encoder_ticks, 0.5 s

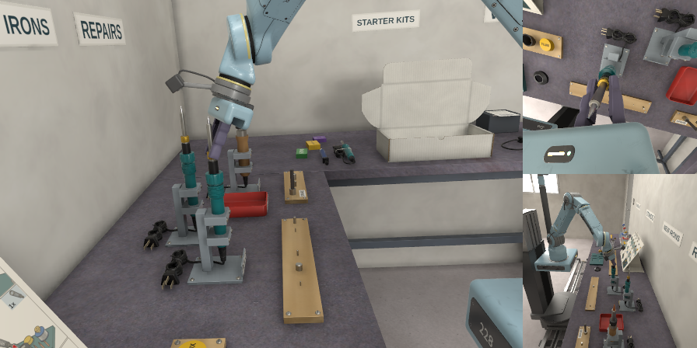R joints 36 34 -6 96 24 54 73, 537 -312 237, 39 18 -90, 42 -91 0, 16. Torso joints 482. Base. Camera 411 347 404, 6 -95 -31, -100 -4 -7
2461,2435,1975,3141,2325,2657,2880,16,482,0,0,2048

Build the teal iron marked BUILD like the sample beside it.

2228,2397,1744,3260,2473,2415,3412,9,482,0,0,2048
